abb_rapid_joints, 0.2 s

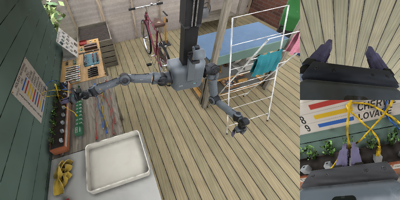R joints 10 109 -77 33 -3 -10 -22, 89 -1140 960, 6 -100 -7, -100 -6 0, 11. L joints 14 4 20 84 -8 -99 -12, 496 392 442, 0 0 -100, 0 100 0, 94. Torso joints 103. Base. Camera 1212 -507 1976, -67 7 -74, 20 98 -9
T_ROB_R: MoveAbsJ [10.0,108.8,-77.2,33.2,-2.8,-9.7,-21.6], vmax, fine, tool0;
T_ROB_R: g_MoveTo 11.5;
T_ROB_L: MoveAbsJ [14.2,3.8,19.5,84.2,-8.1,-99.0,-11.9], vmax, fine, tool0;
T_ROB_L: g_MoveTo 94.0;
Set_torso [102.6];
Set_base [0.0,0.0,0.0];

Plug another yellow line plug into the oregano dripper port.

T_ROB_R: MoveAbsJ [8.4,104.2,-74.9,26.4,-2.3,-7.7,-22.6], vmax, fine, tool0;
T_ROB_R: g_MoveTo 0.2;
T_ROB_L: MoveAbsJ [14.2,3.8,19.5,84.2,-8.1,-98.9,-11.9], vmax, fine, tool0;
Set_base [-0.2,0.0,0.0];
